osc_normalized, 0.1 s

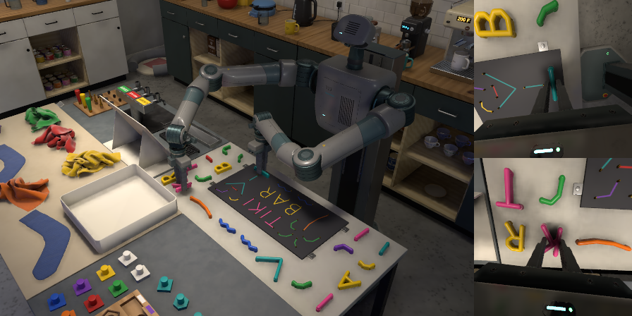R 727 -340 35, 1 -1 -100, 10 100 0, 34. L 387 -193 28, 1 0 -100, -100 0 -1, 17. Base. Camera 1480 905 1171, -54 -62 -57, -75 66 -1

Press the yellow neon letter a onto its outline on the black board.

[-0.045, 0.080, 0.036, 0.013, 0.007, 0.014, 0.69, 0.023, 0.081, 0.074, 0.004, 0.000, 0.043, 0.73, 0.000, 0.000, 0.000]
